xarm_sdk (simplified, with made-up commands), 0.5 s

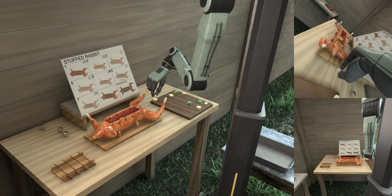R 386 -281 107, 14 -1 -99, 53 84 7, 2, tips 19 40 149, 21 70 151, 8 52 85, -13 48 76. Base. Camera -15 1236 839, 25 -86 -44, -95 -30 4
arm.set_servo_cartesian([386.3, -281.2, 107.3, 175.9, 7.2, 147.3])
arm.set_gripper_position(13)
arm.move_thumb(19.0, 40.2, 149.0)
arm.move_index(21.4, 69.5, 150.7)
arm.move_middle(8.2, 52.5, 85.5)
arm.move_ring(-13.4, 48.5, 75.5)
base.move(0.0, 0.0, 0.0)

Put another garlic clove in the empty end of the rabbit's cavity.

arm.set_servo_cartesian([425.3, -162.2, 132.7, 175.1, 6.9, 150.9])
arm.set_gripper_position(0)
arm.move_thumb(19.4, 44.3, 148.0)
arm.move_index(21.4, 66.5, 149.9)
arm.move_middle(8.2, 52.5, 85.3)
arm.move_ring(-13.5, 48.5, 75.5)
base.move(0.1, 0.0, 0.0)
